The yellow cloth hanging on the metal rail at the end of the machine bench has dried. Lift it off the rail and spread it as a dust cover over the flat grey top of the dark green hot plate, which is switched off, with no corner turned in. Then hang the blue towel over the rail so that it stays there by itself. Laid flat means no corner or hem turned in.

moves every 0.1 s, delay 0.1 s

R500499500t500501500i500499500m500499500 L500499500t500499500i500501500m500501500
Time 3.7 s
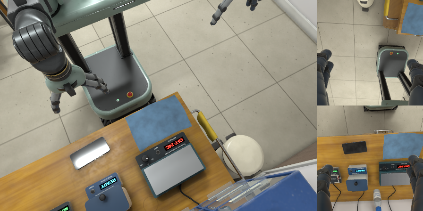C567 R445642316500600500588500547126t500425646i512574647m488574647e433591336 L562637390500600500412500453126t500575645i512426647m488426647e544587404

R501498499500502498500t500512500i500488500m500488500 L499503499498501500500t500488500i500512500m500512500
R504497496499504495500 L499510498494503499500
R507495493498507491500t500511499i500489499m500489499 L498519497489505499500t500489500i500511500m500511500
R510494490497510487500t500507499i500490499m500490499 L498527496485507498500t500492499i500511499m500511499
R512492488497512484500t500506500i500489500m500489500 L498532495481509498500t500494500i500511500m500511500
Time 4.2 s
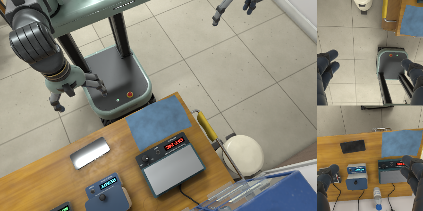C567 R447642314506600499590495543106t500438646i512561647m488561647e431590335 L562641389501600493410497456107t500563646i512439647m488439647e542592409

R513492487497514483500t500506500i500488500m500488500 L498536494479510497500t500494500i500511500m500511500
R514492486497514482500t500506500i500488500m500488500 L498537495478510497500t500494500i500512500m500512500
R514492486496514482500t500507500i500488500m500488500 L497538494478510497500t500493500i500512500m500512500
R515491486496514481500t500508500i500488500m500488500 L498538494478510497500t500492500i500512500m500512500
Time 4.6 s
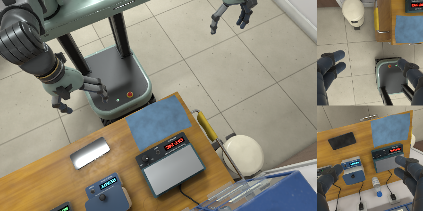C567 R451639310524597493593479529085t500445646i512547647m488547647e426590335 L561653387501595470406491468086t500555646i512452647m488452647e540605419

R515491487496515481500t500509500i500488500m500488500 L498539494478510497500t500492500i500512500m500512500
R515492487496515481500t500509500i500488500m500488500 L498539494478510497500t500491500i500512500m500512500
R515492487496515481500t500509500i500488500m500488500 L498539494478509498500t500491500i500512500m500512500
R515492486496514481500t500509500i500489500m500489500 L498539494478509498500t500491500i500512500m500512500
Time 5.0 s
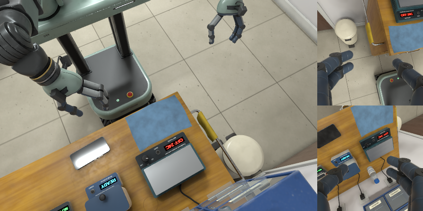C567 R457637305542589483591460515061t500455646i512533647m488533647e422592337 L560666384499585447402488482062t500546646i512466647m488466647e539621429

R515492486496514481500t500511500i500495500m500495500 L498539494478510497500t500489500i500512500m500512500
R515493486496514482500t500512500i500496500m500496500 L498539494478510497500t500488500i500505500m500505500
R515493487496515482500t500512500i500498500m500498500 L498539494478510497500t500488500i500505500m500505500
R515492487496515481500t500503499i500496499m500496499 L499540493478510497500t500487500
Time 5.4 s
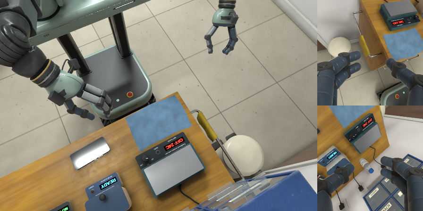C567 R463634300556578472582442503041t500467646i512526647m488526647e419596339 L560679382494569428401488497039t500533646i512477647m488477647e541639436

R515492487496515481500t500514496i500487497m500487497 L499540493478510497500t500496499i500505499m500505499
R516492487496514481500t500506498i500496499m500496499 L499540493478510497500t500486495i500513496m500513496
R516493487496514481500t500517495i500490497m500490497 L499540493478510497500t500494498i500504499m500504499
R516493487496514481500t500497502i500507502m500507502 L499538493479509497500t500484495i500510497m500510497
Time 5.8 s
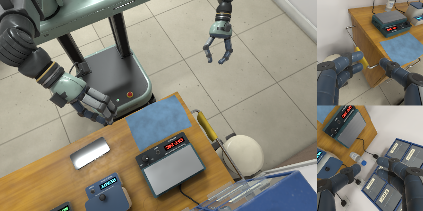C567 R468631296565563459567426493022t500478643i512518645m488518645e419602343 L559692379487549414401492511019t500521644i512485645m488485645e545660440

R516493487496515481500 L499535493481509498500t500504502i500494502m500494502
R516493487497515482500i500508502m500508502 L499530495484507498500t500504503
R517492487496515482500 L499523496488506499500
R516493486496515482500 L499515497492504499500i500496501m500496501
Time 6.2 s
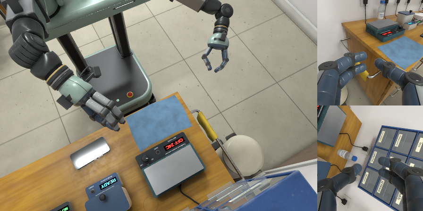C567 R474629291569547445548414486031t500476645i512523647m488523647e422608346 L559703377479531407402498521020t500520645i512483646m488483646e550677441

R517493486496514481500 L499507498
R515493487496514482500
R515494489496513483500
R512494491497511486500
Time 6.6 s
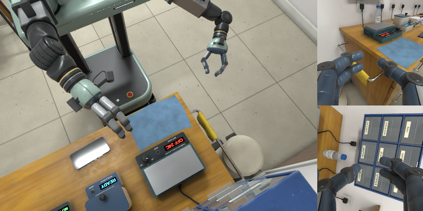C567 R479626286567531432527405483032t500475645i512524646m488524646e427614349 L559706376477526406403500524023t500521646i512481646m488481646e551680440

R510495493498508489500
R506496495498505493500
hold
hold
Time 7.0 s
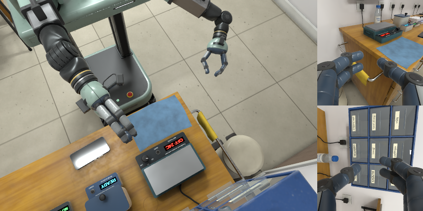C567 R482625284563521426514402484032t500475645i512524646m488524646e431617350 L559706376477526406403500524023t500521646i512480646m488480646e551680440

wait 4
R499499499
hold
L499499499
hold
hold
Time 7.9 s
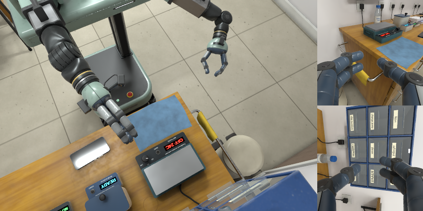C567 R482625283563521425514402484032t500475645i512524646m488524646e431617350 L558706376477526406403500524023t500521646i512480646m488480646e551680440

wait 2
R500502500 L500501500
R499506500e500507500 L500506500e500507500
R499513500e500513500 L500512500e500514500
R499519500e500519500 L500519500e500521500
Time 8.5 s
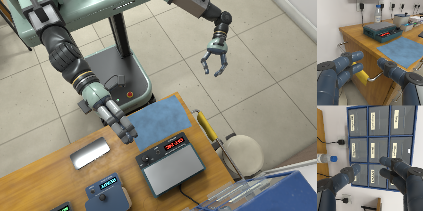C567 R482627284563521425514402485032t500475645i512524646m488524646e431619350 L558708376477526406403500524023t500521646i512480646m488480646e551682440

R500524500e501524500 L500524500e501525500
R500529500e501528500 L499529500e500530500
R500531500e501530500 L499531500e500532501
R500530500e500529500 L499530500e500530500
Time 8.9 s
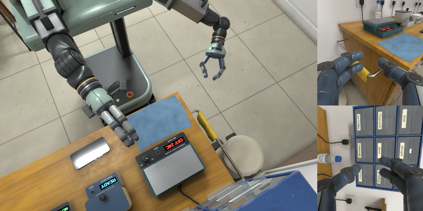C567 R482636284563521425514402484032t500475645i512524646m488524646e431628350 L558717376477526406403500524023t500521646i512480646m488480646e551691440

R499526500e500526500 L500526500e501526500
R499522500e500522500 L500521500e500523500
R499522500e500523500 L500522500e500523500
R500523499e501523500 L500523500e500524500
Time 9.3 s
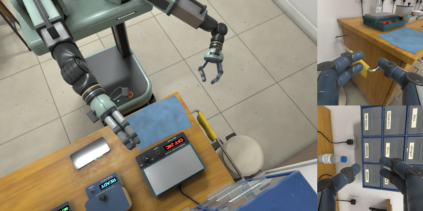C567 R482644284563521425513402485032t500475645i512524646m488524646e431636350 L558725376477526406403500524023t500521646i512480646m488480646e551699440

R500522499e501522500 L500522500e500523500
R500521500e501521500 L500520500e500522500
R499523500e500523500 L499522500e500523500
R499524500e500525500 L499524500e500525500
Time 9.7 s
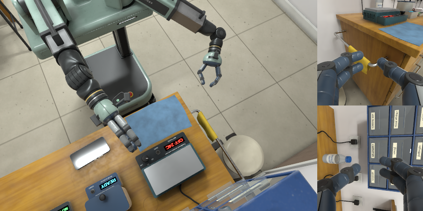C567 R482652284563521425514402484032t500475645i512524646m488524646e431644350 L559733376477526406403500524023t500521646i512480646m488480646e551707440

R499526500e500527500 L499526500e500527500
R500527500e500528500 L500527500e500528500
R500526500e501527500 L500526500e501527500
R500528500e501528500 L500528500e501529500
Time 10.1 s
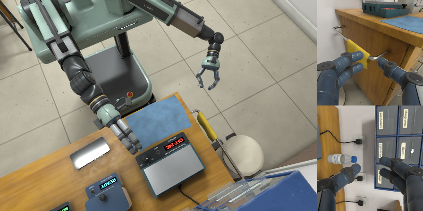C567 R482661284563521425514402484032t500475645i512524646m488524646e431653350 L558742376477526406403500524023t500521646i512480646m488480646e551716440

R500528500e500528500 L500528500e500529500
R499526500e500526500 L500526499e500528500
R499525500e500525500 L500524499e500526500
R499524499e500524500 L499524500e500525500
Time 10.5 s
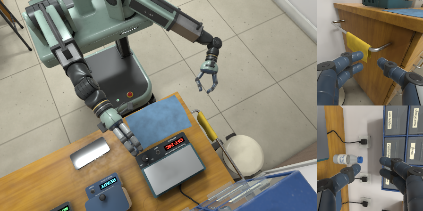C567 R482670284563521425513402485032t500475645i512524646m488524646e431662350 L559751376477526406403500524023t500521646i512480646m488480646e551725440

R500526499e501526500 L499526500e500527500
R500526499e501527500 L500526500e500528500
R500527500e501528500 L500527500e500528500
R500526500e500526501 L500526500e500527500
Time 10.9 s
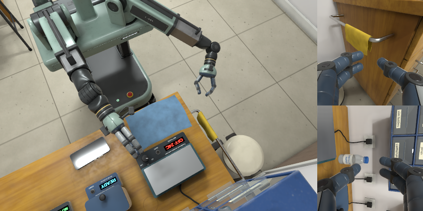C567 R482678283563521425514402484032t500475645i512524646m488524646e431671350 L558760376477526406403500524023t500521646i512480646m488480646e551734440

R500523500e500524501 L500523500e500524500
R499518500e500519500 L500518500e500520500
R499511500e500513500 L500511500e500513500
hold
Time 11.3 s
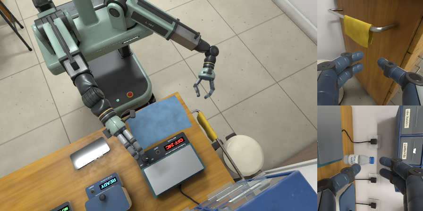C567 R482685284563521425514402484032t500475645i512524646m488524646e431678350 L559767376477526406403500524023t500521646i512480646m488480646e551741440

hold
hold
hold
L497502489499500500500
L494505477498500500500
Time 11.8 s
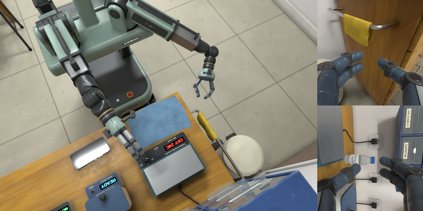C567 R482685284563521425514402484032t500475645i512524646m488524646e431678350 L559767376477526406403500524023t500521646i512480646m488480646e551742440

R500500500 L491508465
L491510460497500501500
L491510458497500501500
L492509460497500501500
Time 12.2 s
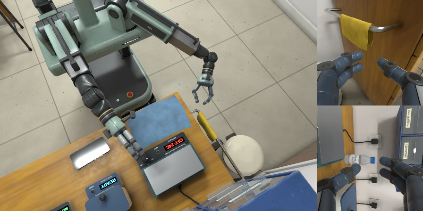C567 R482686284563521425513402484032t500475645i512524646m488524646e431678350 L556770365476523406403500524023t500521646i512480646m488480646e549746430

L495507465
L499504471
L503503475
L505501477
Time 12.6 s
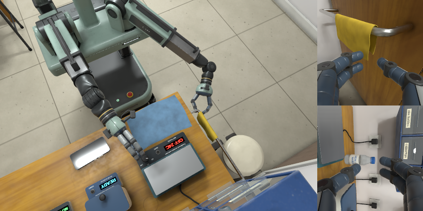C567 R482686284563521425514402484032t500475645i512524646m488524646e431678350 L555772353476521405403500525024t500521646i512480646m488480646e549749421

L507501479
L507500481
L505500487
L503499493
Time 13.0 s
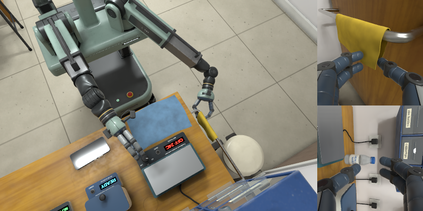C567 R482686284563521425514402484032t500475645i512524646m488524646e431678350 L557773347476521405403500525024t500521646i512480646m488480646e552749415

hold
hold
hold
hold
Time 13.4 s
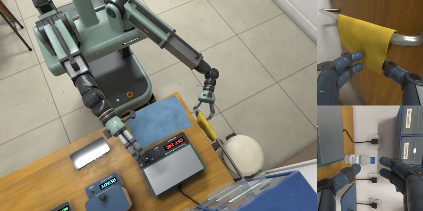C567 R482686284563521425514402484032t500475645i512524646m488524646e431678350 L557772345476521405403500524024t500521646i512480646m488480646e552749415

Lt500498500i500501500m500501500
Lt500494500i500505500m500505500
hold
L500500500499500500500t500494500i500505500m500505500
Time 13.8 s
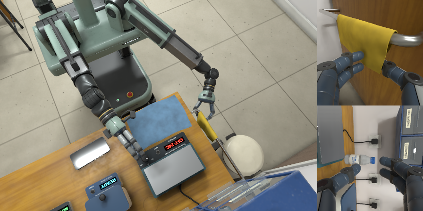C567 R482686284563521425514402484032t500475645i512524646m488524646e431678350 L557772345476521405403500524016t500517646i512484647m488484647e552749415

Lt500494500i500505500m500505500
Lt500494500i500505500m500505500
Lt500494500i500505500m500505500
Lt500494500i500505500m500505500
